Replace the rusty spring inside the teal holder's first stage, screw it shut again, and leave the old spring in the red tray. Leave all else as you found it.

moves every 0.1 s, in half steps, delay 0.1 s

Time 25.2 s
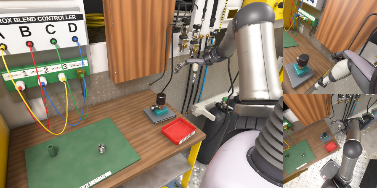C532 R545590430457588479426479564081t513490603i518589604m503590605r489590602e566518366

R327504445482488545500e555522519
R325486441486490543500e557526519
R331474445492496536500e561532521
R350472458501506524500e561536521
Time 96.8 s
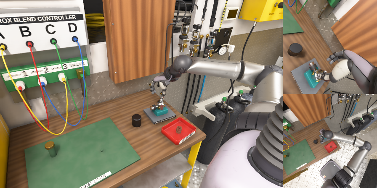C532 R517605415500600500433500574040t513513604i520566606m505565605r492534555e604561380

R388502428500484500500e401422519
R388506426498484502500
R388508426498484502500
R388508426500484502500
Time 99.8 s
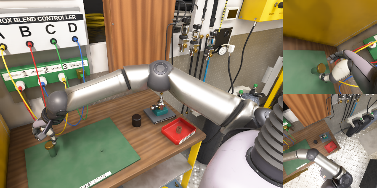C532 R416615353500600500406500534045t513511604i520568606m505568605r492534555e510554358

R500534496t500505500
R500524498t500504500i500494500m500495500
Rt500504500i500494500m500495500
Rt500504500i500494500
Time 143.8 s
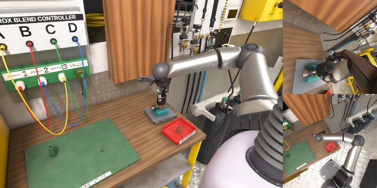C532 R521610418499600500537500593039t508512604i521562605m506566606r491536547e586548384

Rt501492500i499510500m500508500r500499503
Rt503493500i499512500r500499504
Rt504495500i499508500r500499504
Rt503499500m499501499r500499505
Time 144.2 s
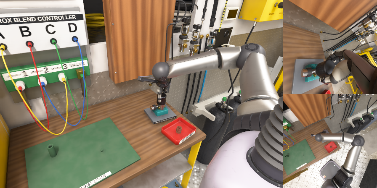C532 R521610418499600500538500593054t509505604i521571605m506573606r491535549e585547384

Rt502500500r500499504
Rr501499504
hold
hold
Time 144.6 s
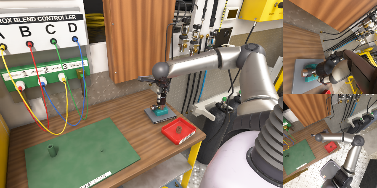C532 R521610418499600500538500593057t512504604i520574605m505574605r492534555e585547384

R498482498t500494500i500506500m500506500
R498462498t501486499i500511500m500515500
R500440496t501486499i500512500m500515501
R502428492m500510500
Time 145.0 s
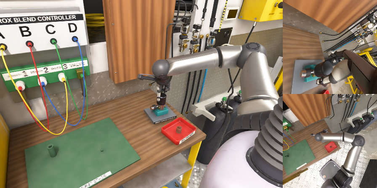C532 R521607418499600500538500593075t512495604i520583606m505583605r492533555e586547384

R509416480t500497499i500504499
R518408467e531490486
R526412453
R531424445
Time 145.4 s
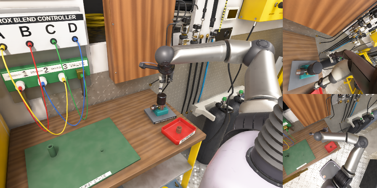C532 R523592415499600500538500593081t513490603i520588605m505589605r492533555e589544381

R529442451
R522458461
R511476477
R505488488
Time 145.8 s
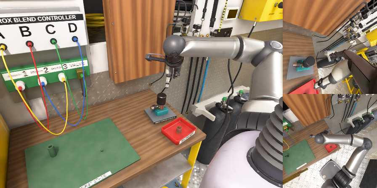C532 R528583407499600501538500593081t513490603i520589604m505590605r492533555e595544379

hold
hold
hold
hold
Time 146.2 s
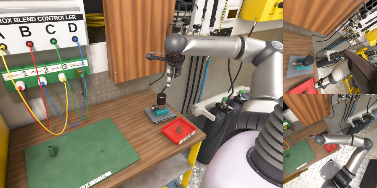C532 R528582406499600500538500593081t513490603i520589604m505590605r492533555e595543379

hold
hold
hold
R498500498
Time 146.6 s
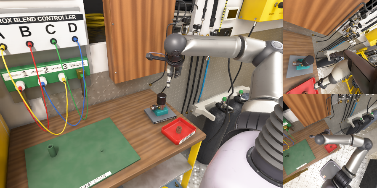C532 R528582406499600500538500593081t513490603i520589604m505590605r492533555e595543379

hold
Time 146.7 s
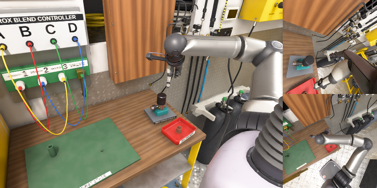C532 R528582406499600500538500593081t513490603i520589604m505590605r492533555e595543379

hold
hold
R498498498
done
